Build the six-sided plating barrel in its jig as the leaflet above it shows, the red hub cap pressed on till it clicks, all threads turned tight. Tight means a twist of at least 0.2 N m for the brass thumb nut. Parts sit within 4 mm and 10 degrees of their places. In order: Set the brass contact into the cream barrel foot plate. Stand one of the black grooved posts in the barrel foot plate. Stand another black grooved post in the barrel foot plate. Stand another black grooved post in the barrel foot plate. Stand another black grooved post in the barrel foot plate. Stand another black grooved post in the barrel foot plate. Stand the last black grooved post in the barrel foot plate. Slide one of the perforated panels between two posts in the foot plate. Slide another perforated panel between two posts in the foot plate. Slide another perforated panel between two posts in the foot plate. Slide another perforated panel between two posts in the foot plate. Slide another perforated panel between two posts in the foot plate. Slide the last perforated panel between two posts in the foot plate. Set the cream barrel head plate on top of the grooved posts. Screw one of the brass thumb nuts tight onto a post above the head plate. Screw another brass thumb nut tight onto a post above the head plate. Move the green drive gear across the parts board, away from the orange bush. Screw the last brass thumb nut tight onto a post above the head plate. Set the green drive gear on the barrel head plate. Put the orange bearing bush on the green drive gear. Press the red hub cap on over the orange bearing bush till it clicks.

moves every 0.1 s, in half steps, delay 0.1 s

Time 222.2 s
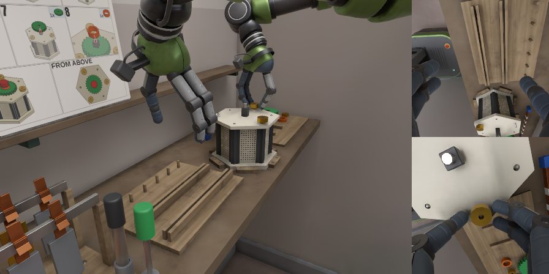C521 R535552447497600502418496558029t500476646i512523647m488523646e602466441 L488538361515598515428500570099t500559646i512442647m488443647e580485340

R505498503501356498500
R502496504500356500500
R505498503501356498500
R502498504501358498500
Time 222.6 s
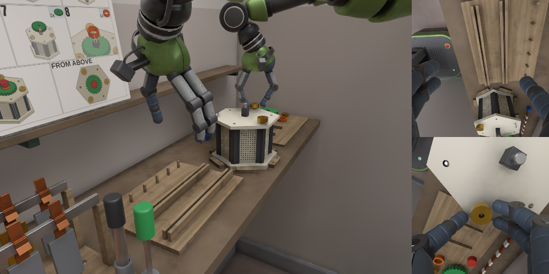C521 R534552447496600499401496486029t500476646i512523647m488523646e599464437 L488538361515598515428500570099t500559646i512442647m488443647e580485340

R502498504503358499500
R501498503502358501500
R501498503502356501500
R501498503502356501500
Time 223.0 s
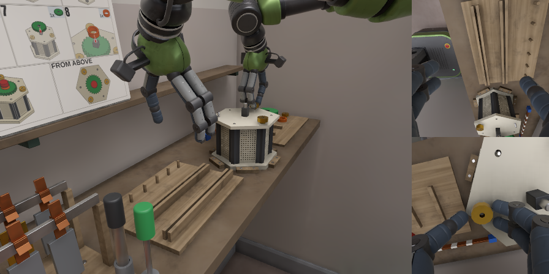C521 R534552448498600496455496411029t500476646i512523647m488523646e611472431 L488538361515598515428500570099t500559646i512442647m488443647e580485340

R501498503502356501500
R502498501502356501500
R500498500502358501500
R501498498501362503500
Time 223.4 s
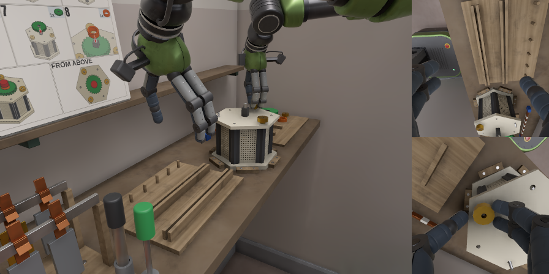C521 R534552448501600496529496404029t500476646i512523647m488523646e622478430 L488538361515598515428500570099t500559646i512442647m488443647e580485340

R501500498501366503500
R501500498502378504500
R501500498502396504500
R503498499501428503500
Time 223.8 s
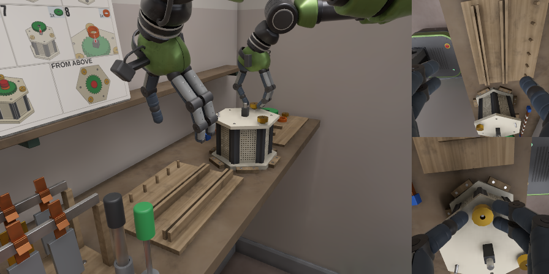C521 R533552447503600499591497460029t500476646i512523647m488523646e633482432 L488538361515598515428500570099t500559646i512442647m488443647e579485340

R504500500499460502500
hold
hold
hold
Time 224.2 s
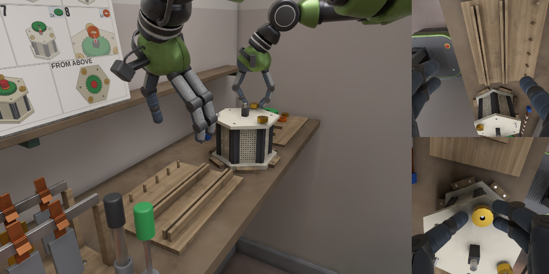C521 R534552447502600499597497476029t500476646i512523647m488523646e634483433 L488538361515598515428500570099t500559646i512442647m488443647e579485340

Rt500501500i500499500
R503498499500502500500t500506500i500495500m500496500
R503498499500504500500
R503498499500508500500t500506500i500495500m500496500
R503500499500512500500t500506500i500495500m500496500
R502500501500520500500t500501500i500499500m500496501
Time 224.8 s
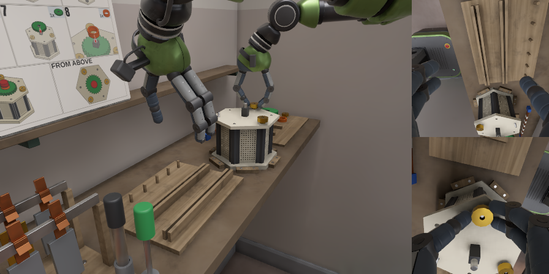C521 R534552447502600499597497474020t500481646i512519647m488519646e634483433 L488538361515598515428500570099t500559646i512442647m488443647e580485340

R502498501500532500500t500506498i500495499m500497499
R503500502500562500500t500517492i500486495m500488495
R502500504500594500500t500527486i500478491m500480491
R502500504500620500500t500530483i500476489m500478490
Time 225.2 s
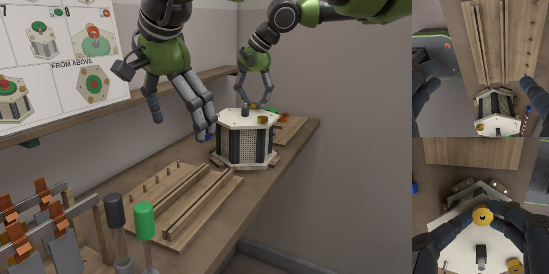C521 R534553447502600498587497450016t500484645i512517647m488517646e632482432 L488538361515598515428500570099t500559646i512442647m488443647e580485340

R505498503500634500500m500478490
R505498503502642501500t500528485
R506498501502644501500
R504498500502646501500m500477490
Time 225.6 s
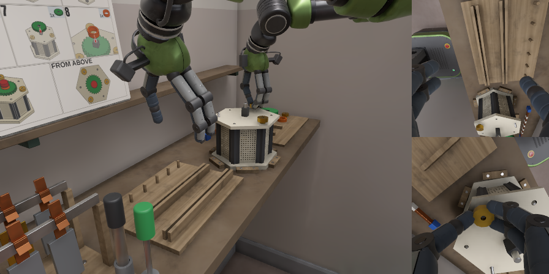C521 R534553448501600496535496406014t500485644i512516646m488517646e625479431 L488538361515598515428500570099t500559646i512442647m488443647e580485340

R504498500500646500500
R504498500498646499500
R504498500499646497500
R504498498499646497500
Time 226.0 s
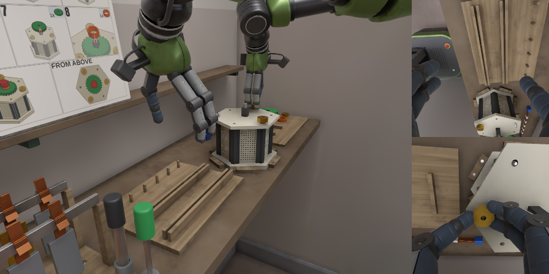C521 R535553448497600497451496413014t500485644i512516646m488517646e611472431 L489538361515598515428500570099t500559646i512442647m488443647e580485340

R504498498498646499500
R504498498498646499500
R501498498498646499500
R501498498498646499500
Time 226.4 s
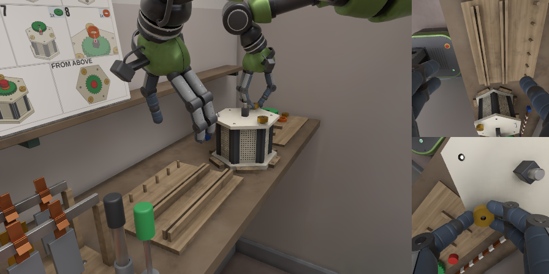C521 R535553447496600500402496481014t500485644i512516646m488517646e600465436 L488538361515598515428500570099t500559646i512442647m488443647e580485340

R501498498497646501500
R500498500496648502500
R498498499496648502500
R498498499496648502500
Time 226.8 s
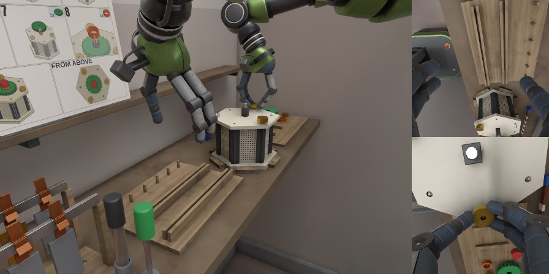C521 R535553446498600503422496563014t500485644i512516646m488517646e602466440 L488538361515598515428500570099t500559646i512442647m488443647e580485340

R497498501496648502500
R497498501496648502500
R499498502496648502500
R498498503498646503500
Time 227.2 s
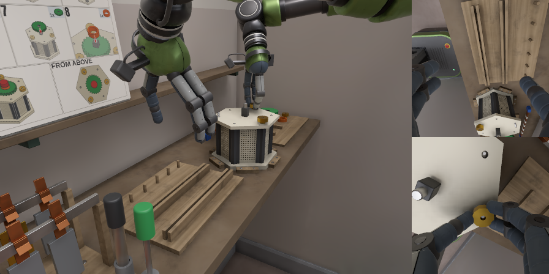C521 R534553446501600504499496600014t500485644i512516646m488517646e615474441 L488538361515598515428500570099t500559646i512442647m488443647e580485340

R500498504498646503500
R500498504500644504500
R501498506500640504500
R504498505500626504500
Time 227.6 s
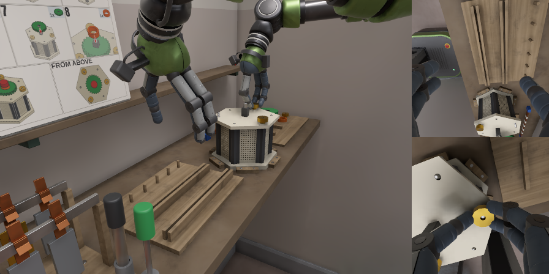C521 R533553447504600502582495557014t500485644i512516646m488517646e630481436 L488538361515598515428500570099t500559646i512442647m488443647e580485340

R505498503500608504500
R505498503500578504500t500527486
R503498502501544506500
hold
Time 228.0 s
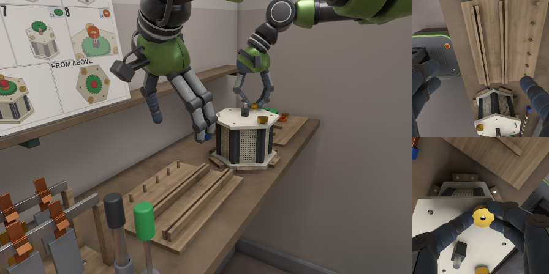C521 R533553447504600500600496504014t500485644i512516646m488517646e634482434 L488538361515598515428500570099t500559646i512442647m488443647e580485340

hold
hold
hold
R504498500499494502500t500514494i500488495m500488495
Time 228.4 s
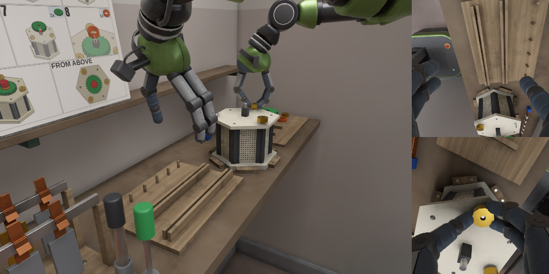C521 R533553447503600500600497496014t500485644i512516646m488517646e634483433 L488538361515598515428500570099t500559646i512442647m488443647e580485340

R504496500499486502500t500499500i500499500m500499500
R503496499500470500500t500499500i500501500m500501500
R501496498500452500500t500498500i500503500m500503500
R501496498500422500500t500498500i500504500m500504500
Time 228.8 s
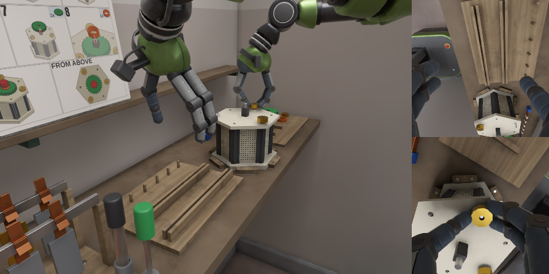C521 R534553447503600500600497507019t500482645i512517647m488518646e635483434 L488538361515598515428500570099t500559646i512442647m488443647e580485340

R501496498500396500500t500497500i500504500m500504500
R502496497499374502500t500498499m500504500
R502496497499364502500t500499499m500501500
R502498497499358502500
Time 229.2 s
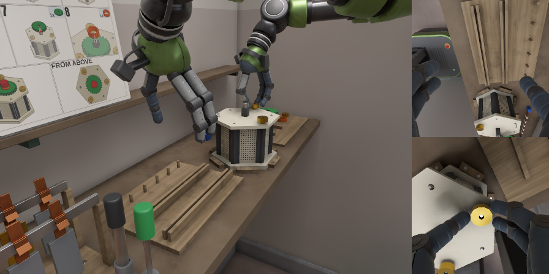C521 R534553446503600503569496572026t500479644i512521647m488522646e628480437 L488538361515598515428500570099t500559646i512442647m488443647e580485340

R503498499499358502500t500499501i500501500
R506498499499356502500t500498501
R506496499498356499500m500501500
R507496500498356499500
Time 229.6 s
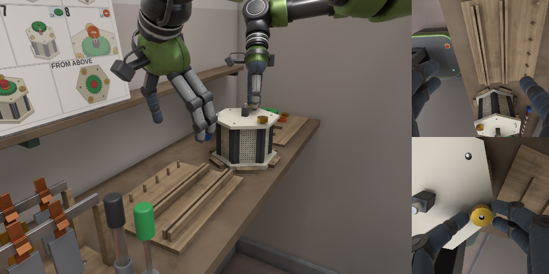C521 R534553446499600503501497600027t500477645i512522647m488522646e618476440 L488538361515598515428500570099t500559646i512442647m488443647e580485340

R506496501501358498500t500499500
R508498503501358498500
R506498501501358498500
R506496501501356498500
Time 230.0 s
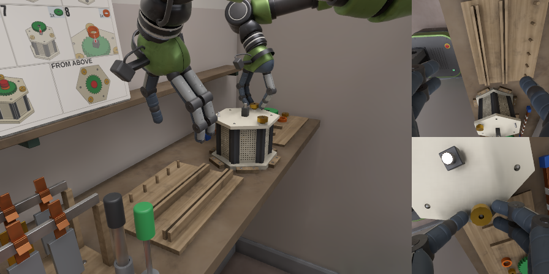C521 R535553447497600502418496558029t500476645i512522647m488523646e602466441 L488538361515598515428500570099t500559646i512442647m488443647e580485340

R505496503501356498500
R504496505501356498500
R504498505501356498500
R502498504500356500500
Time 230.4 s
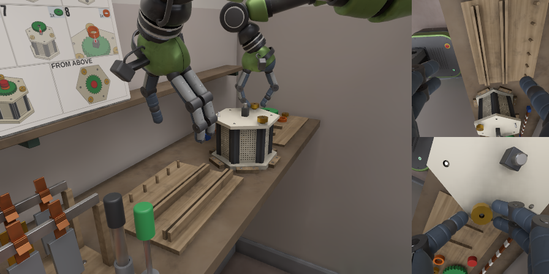C521 R535552447496600499403496475029t500476645i512522647m488523646e600465435 L488538361515598515428500570099t500559646i512442647m488443647e580485340

R502498504501358498500
R502498504503358499500
R501498503502358501500
R502498501502356501500
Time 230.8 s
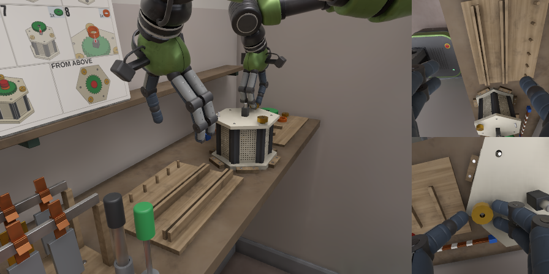C521 R534552448498600497446496416029t500476645i512522647m488523646e607470432 L488538361515598515428500570099t500559646i512442647m488443647e580485340

R500498500502356501500
R500498500502356501500
R500500500502358501500
R500500500501362503500
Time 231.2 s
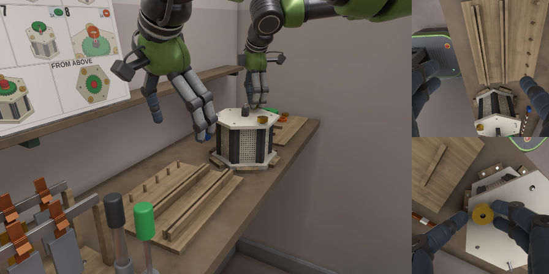C521 R534552448502600497539496408029t500476645i512522647m488523646e625479431 L488538361515598515428500570099t500559646i512442647m488443647e580485340

R501500498501366503500
R501498498501378503500
R503498499501396503500
R502498501500428504500
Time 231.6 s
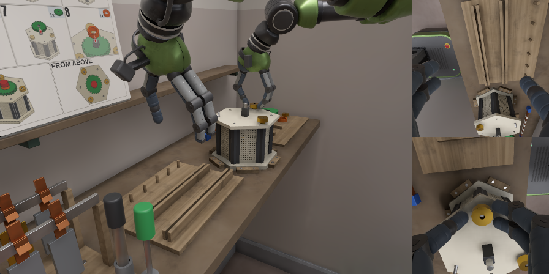C521 R534552447503600499591496459029t500476645i512522647m488523646e633482432 L488538361515598515428500570099t500559646i512442647m488443647e579485340

R503500499501460503500
hold
hold
hold
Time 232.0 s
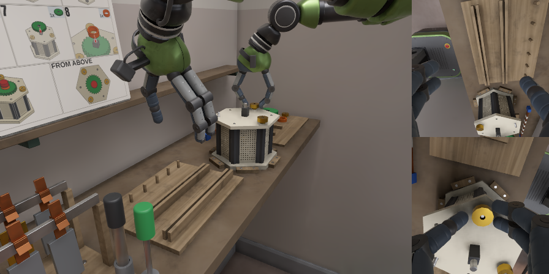C521 R534553447502600500597498476029t500476645i512522647m488523646e634483433 L488538361515598515428500570099t500559646i512442647m488443647e579485340

Ri500499500
R503498502499502502500t500504500i500495500m500496500
R503498502500504500500
R504498500500508500500t500504500i500495500m500496500
R503498499500512500500t500504500i500495500m500496500
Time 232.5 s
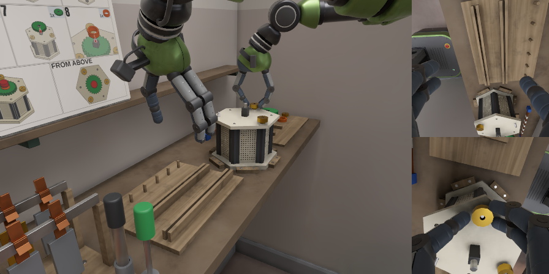C521 R534553447502600499597498475022t500480645i512519647m488520646e635483433 L488538361515598515428500570099t500559646i512442647m488443647e580485340

R502498501500520500500t500504500i500499499m500496500
R502498501500532500500t500499500m500499500
R502500501500562500500t500510496i500490497m500492498
R502500504500592500500t500521490i500482493m500483493
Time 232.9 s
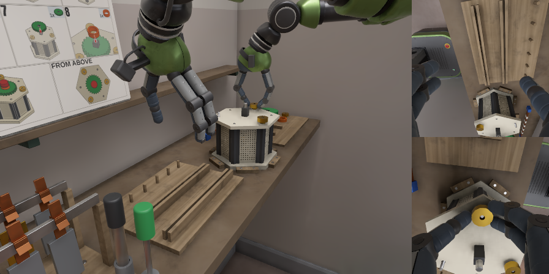C521 R534553447502600499592497461020t500481646i512518646m488519647e634483432 L488538361515598515428500570099t500559646i512442647m488443647e580485340

R502500504500620500500t500526487i500479492m500479491
R502498504500634500500t500526486i500479491m500477490
R502498504500642500500m500477490
R505498503502646501500
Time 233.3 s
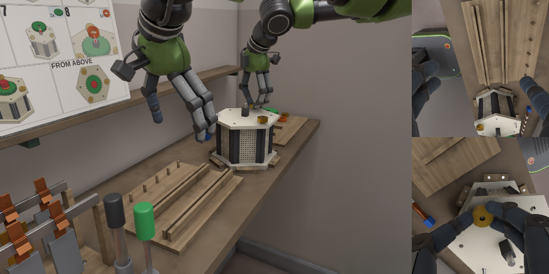C521 R534553448502600497545496411014t500484644i512515646m488518646e628481431 L488538361515598515428500570099t500559646i512442647m488443647e580485340

R505498503502646501500
R506498501501646498500
R504498500501646498500
R504498500499646497500
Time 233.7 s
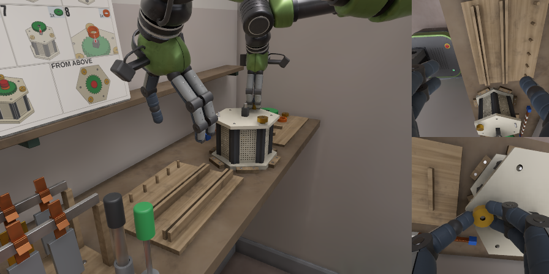C521 R535553447498600497451496413014t500485643i512515646m488517646e611472431 L488538361515598515428500570099t500559646i512442647m488443647e580485340

R504498500498646499500
R504498500498646499500
R506498499498646499500
R504498498498646499500
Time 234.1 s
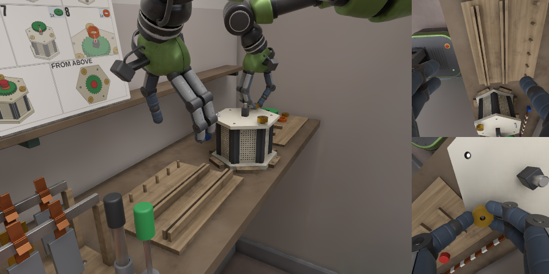C521 R535553447496600499404496471014t500484643i512515646m488517646e602466434 L488538361515598515428500570099t500559646i512442647m488443647e580485340

R503498499498646499500
R503498499497648498500
R501498498496648500500
R501498498497648501500
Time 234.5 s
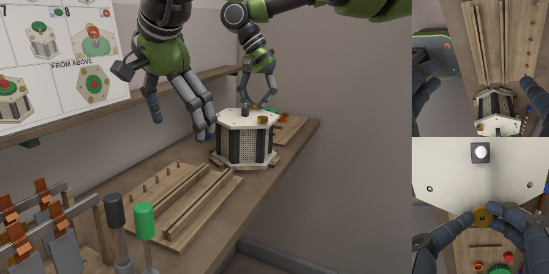C521 R535553446497600503416496554014t500484643i512515646m488517646e600465440 L488538361515598515428500570099t500559646i512442647m488443647e580485340

R500498500497646501500
R500498500496646502500
R500498500496646502500
R500498500496648502500
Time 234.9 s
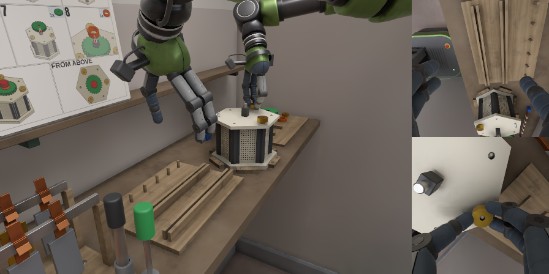C521 R534553446500600504487496599014t500484643i512514646m488517646e611472441 L488538361515598515428500570099t500559646i512442647m488443647e580485340

R499498502496648502500
R501498503498648503500
R501498503498644503500t500524488m500477489
R502498504500638504500
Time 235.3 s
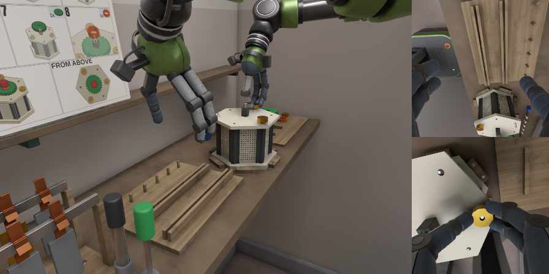C521 R534553447504600502576496565014t500484643i512514646m488517646e628480437 L488538361515598515428500570099t500559646i512442647m488443647e580485340

R502498504500626504500
R503498502500608504500
R503498502500578504500
R502498501500544504500
